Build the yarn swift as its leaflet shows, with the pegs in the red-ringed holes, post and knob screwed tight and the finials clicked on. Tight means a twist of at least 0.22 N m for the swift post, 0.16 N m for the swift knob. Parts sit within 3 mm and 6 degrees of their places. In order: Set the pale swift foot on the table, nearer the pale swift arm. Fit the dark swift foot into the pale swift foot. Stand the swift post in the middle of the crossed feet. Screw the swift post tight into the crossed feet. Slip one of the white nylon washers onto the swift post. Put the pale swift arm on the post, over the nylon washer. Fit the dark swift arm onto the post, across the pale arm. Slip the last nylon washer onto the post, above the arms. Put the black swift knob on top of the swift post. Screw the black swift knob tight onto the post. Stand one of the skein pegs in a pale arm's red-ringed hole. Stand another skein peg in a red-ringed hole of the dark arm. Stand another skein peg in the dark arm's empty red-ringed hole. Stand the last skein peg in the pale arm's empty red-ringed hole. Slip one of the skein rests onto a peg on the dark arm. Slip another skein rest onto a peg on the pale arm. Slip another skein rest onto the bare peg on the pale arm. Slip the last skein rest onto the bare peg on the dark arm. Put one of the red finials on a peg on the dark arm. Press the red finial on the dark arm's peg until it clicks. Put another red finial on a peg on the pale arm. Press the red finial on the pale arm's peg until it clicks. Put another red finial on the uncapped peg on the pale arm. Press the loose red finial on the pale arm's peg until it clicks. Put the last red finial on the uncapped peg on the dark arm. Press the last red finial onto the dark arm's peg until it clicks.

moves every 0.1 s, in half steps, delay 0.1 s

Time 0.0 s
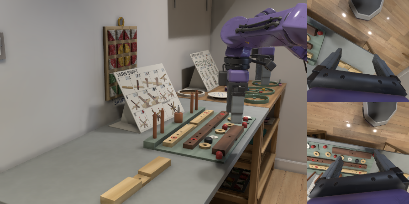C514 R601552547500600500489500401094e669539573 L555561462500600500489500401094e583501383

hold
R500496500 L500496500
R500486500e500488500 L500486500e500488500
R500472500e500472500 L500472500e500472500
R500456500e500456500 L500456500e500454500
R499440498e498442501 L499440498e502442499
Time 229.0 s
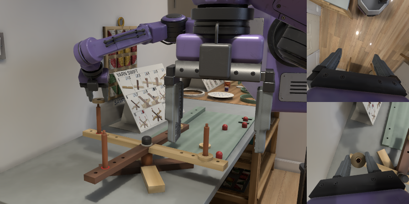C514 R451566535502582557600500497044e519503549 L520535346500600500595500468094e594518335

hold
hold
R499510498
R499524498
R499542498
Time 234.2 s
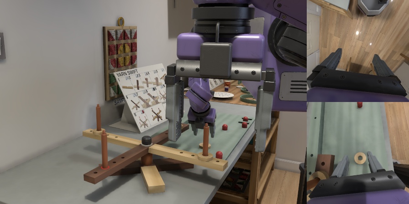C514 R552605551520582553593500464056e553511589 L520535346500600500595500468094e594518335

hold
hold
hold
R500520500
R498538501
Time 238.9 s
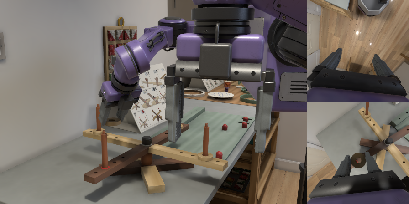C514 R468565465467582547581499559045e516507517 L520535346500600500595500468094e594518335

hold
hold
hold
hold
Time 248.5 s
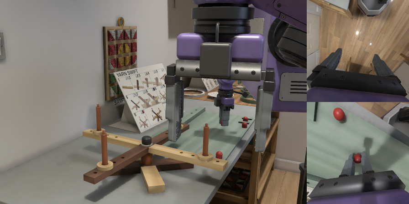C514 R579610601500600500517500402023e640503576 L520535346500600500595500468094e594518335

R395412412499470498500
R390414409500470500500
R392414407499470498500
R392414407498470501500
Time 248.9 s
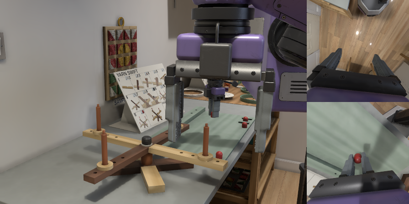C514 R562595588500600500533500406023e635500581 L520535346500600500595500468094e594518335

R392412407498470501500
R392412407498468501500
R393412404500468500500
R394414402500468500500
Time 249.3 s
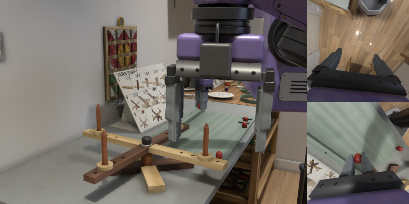C514 R546582574500600500547500412023e623501590 L520535346500600500595500468094e594518335

R399414396500470500500
R404418391500470500500
R408426383500468500500
R410438376498466501500
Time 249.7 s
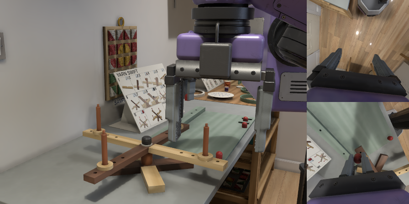C514 R533571562500600500559500419023e608503596 L520535346500600500595500468094e594518335

R412458369498466501500
R412474363498466501500
R413488359500464500500
R414494356500464500500
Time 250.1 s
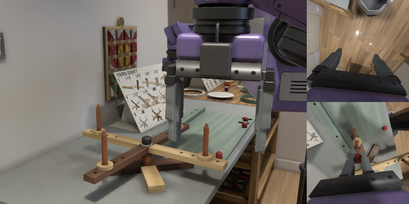C514 R519563543501600500572500430023e582506599 L520535346500600500595500468094e594518335

R414498356501464502500e322516431
R414500356499464502500
R414500356499464502500
R414500356499464502500e361512395
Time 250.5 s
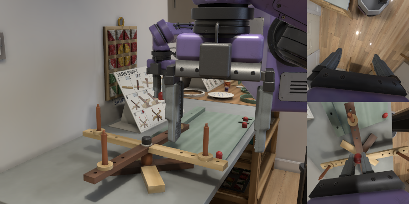C514 R506562523501600501583500445023e554508590 L520535346500600500595500468094e594518335

R414500356498464501500e372512383
R414500354498464501500e388514379
R414502356498464501500e399516367
R412502357499464502500e412510361
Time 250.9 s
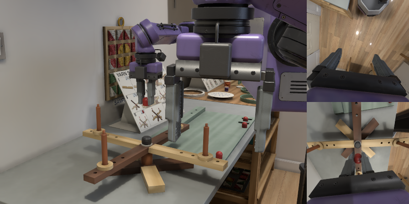C514 R491562499501600501593499463023e530510569 L520535346500600499595500468094e594518335

R412502357499464502500e424510355
R413502359497466503500e438512351
R415502358497466503500e450514344
R417504364499466502500e467514343
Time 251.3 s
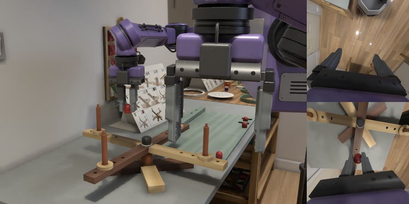C514 R478562478501600501598499481023e519511547 L520535346500600499595500468094e594518335

R432512387499470502500e478514361
R446518416499478502500e488514389
R466516449
R481510476499494502500
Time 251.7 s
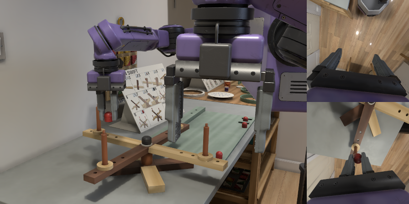C514 R469563462501600501600499494023e516512531 L520535346500600500595500468094e594518335

hold
R496504501
hold
hold
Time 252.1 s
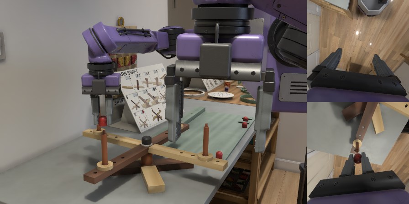C514 R467565459500600500600500497023e516513527 L520535346500600500595500468094e594518335

hold
hold
R500504508
R500510515
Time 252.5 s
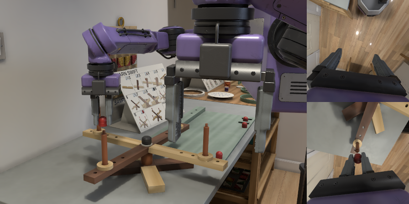C514 R467565459500600500600500497023e516513527 L520535346500600500595500468094e594518335

R500520515
R500530513
R500534506
R499532504
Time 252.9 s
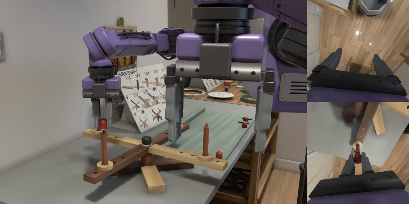C514 R467568461500600500600500497023e516514528 L520535346500600500595500468094e594518335

R501524502
hold
hold
R500502500
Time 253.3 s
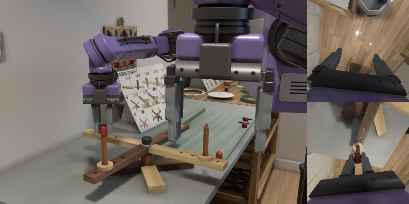C514 R467571461500600500600500497023e516516529 L520535346500600500595500468094e594518335

hold
hold
R500500500500500500511
hold
hold
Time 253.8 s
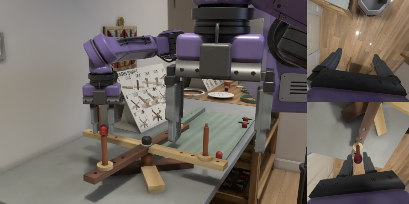C514 R466572461500600500600500497034e516516529 L520535346500600500595500468094e594518335

hold
R500496500
R500484500e500496500
R500468500e501492502
R500464500
R500466500
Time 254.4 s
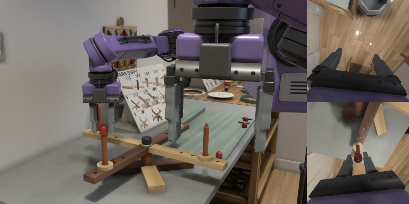C514 R466569461500600500600500497034e516515529 L520535346500600500595500468094e594518335

R500478500
hold
hold
R500498500500500500480
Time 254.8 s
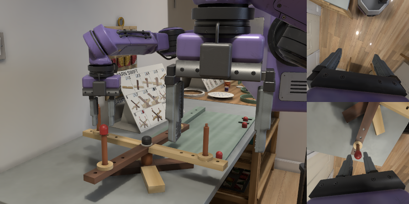C514 R467566461500600500600500497034e516514529 L520535346500600500595500468094e594518335

hold
hold
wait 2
R500508500
R500518500
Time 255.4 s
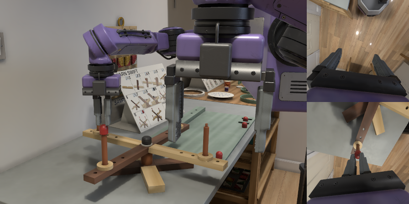C514 R467566461500600500600500497014e516514529 L520535346500600500595500468094e594518335

R500528500
R500534500
R500534500
R501532502
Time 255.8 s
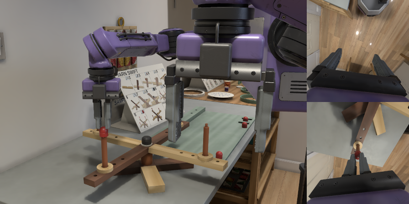C514 R466569461500600500600500497014e516515528 L520535346500600500595500468094e594518335

R501528502
R501524502
R499510502
R499498504e501504502
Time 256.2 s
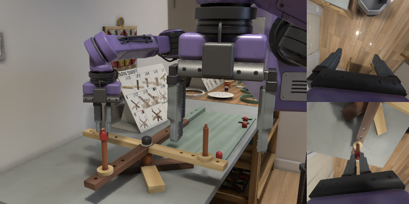C514 R467570460499600500600501497015e516516528 L520535346500600500595500468094e594518335

R499496504
R499498504500500500519
R501500502500500500500
hold
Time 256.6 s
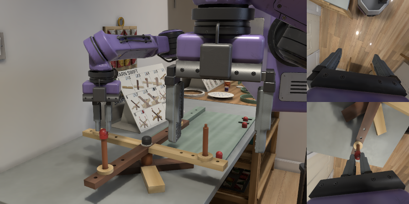C514 R466570461500600500600500497034e516516529 L520535346500600500595500468094e594518335

hold
R500500500
R501508502
R500516506
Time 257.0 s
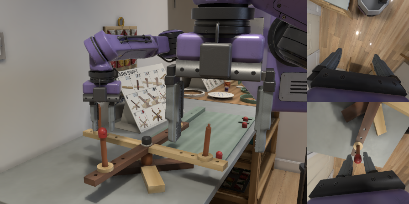C514 R466570461500600500600500497034e516516529 L520535346500600500595500468094e594518335

R500520508
R500518508
hold
hold
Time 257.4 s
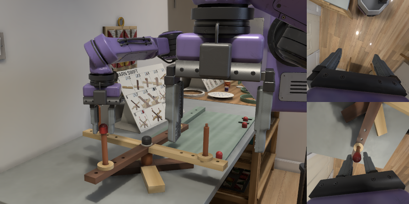C514 R466572462500600500600500497034e516517529 L520535346500600500595500468094e594518335

hold
R501500502500500500466
hold
hold
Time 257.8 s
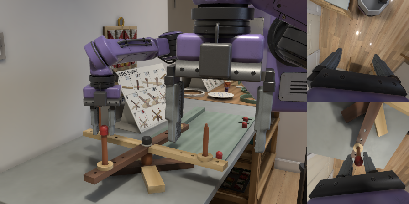C514 R466573462500600500600500497024e516518530 L520535346500600500595500468094e594518335

R500500500
R500498500
R500488500
R500478500
R500476500
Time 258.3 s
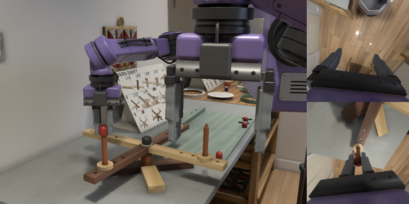C514 R466572462500600500600500497023e516517530 L520535346500600500595500468094e594518335

hold
hold
hold
hold
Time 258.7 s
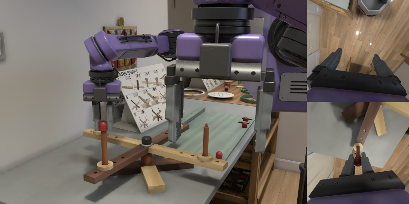C514 R466570462500600500600500497023e516516530 L520535346500600500595500468094e594518335

R500512500
R500524500e503520497
R501526502e504522499
Re502514499
hold
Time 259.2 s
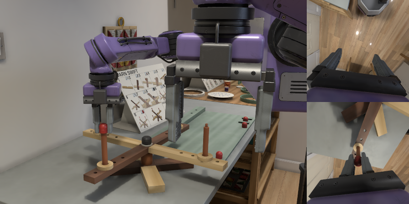C514 R467572462500600500600500497023e516517530 L520535346500600500595500468094e594518335

hold
hold
R502500499500500500516
hold
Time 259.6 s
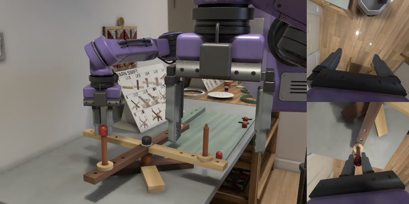C514 R466573462500600500600500497023e516518530 L520535346500600500595500468094e594518335

hold
R500500500
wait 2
R500480500
R504462505
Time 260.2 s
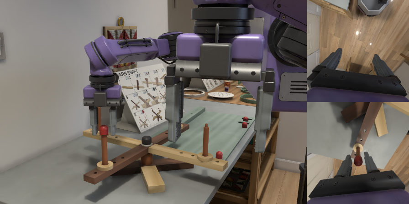C514 R467573462500600500600500497039e516518530 L520535346500600500595500468094e594518335

R518442532500502500500e497472540
R537438564e505472582
R558452598500506500500e516478618
R571472623e531486641
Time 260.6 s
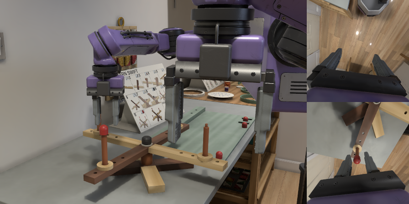C514 R469566466499600500600501497039e516515534 L520535346500600500595500468094e594518335

R582490637499508498500e546494649
R588500643501508498500e560500649
R590506643501508498500e574500645
R591508642501508498500e586500639
